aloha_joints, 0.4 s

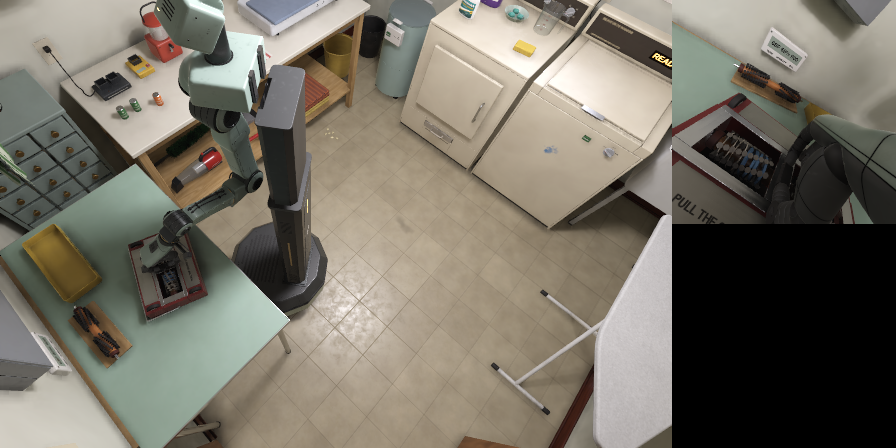R joints -64 -11 128 -19 -83 27, 303 337 57, 3 1 -100, 84 55 3, 15, tips 22 32 129, 23 79 131, 8 53 76, -13 50 69. Torso joints 733. Base. Camera -313 718 1359, 0 -45 -89, -99 -13 6
[-1.109, -0.193, 2.236, -0.326, -1.447, 0.467, 0.13, 0.022, 0.032, 0.129, 0.023, 0.079, 0.131, 0.008, 0.053, 0.076, -0.013, 0.050, 0.069, 0.733, 0.000, 0.000, 0.000]

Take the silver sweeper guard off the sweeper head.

[-1.112, -0.185, 2.258, -0.330, -1.472, 0.461, 0.01, 0.024, 0.050, 0.122, 0.026, 0.062, 0.122, 0.008, 0.053, 0.076, -0.013, 0.051, 0.068, 0.734, 0.000, 0.000, -0.001]
